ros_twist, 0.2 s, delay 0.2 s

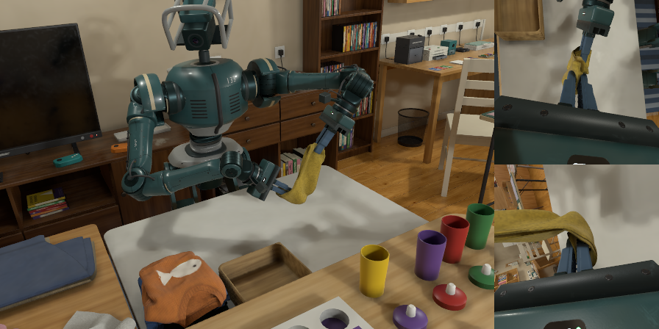R 459 104 880, 11 81 -58, 16 -59 -79, 4. L 492 183 1021, -8 -57 -82, -99 15 -1, 6. Base. Camera 1445 -393 1496, -85 32 -42, 37 93 -6

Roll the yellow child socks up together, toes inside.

right_twist: {linear: {x: 0.000, y: 0.000, z: 0.000}, angular: {x: 0.00, y: 0.00, z: 0.00}}
right_gripper: {position: 0.000}
left_twist: {linear: {x: 0.000, y: 0.000, z: 0.000}, angular: {x: 0.00, y: 0.00, z: 0.00}}
left_gripper: {position: 0.007}
cmd_vel: {linear: {x: 0.000, y: 0.000}, angular: {z: 0.00}}
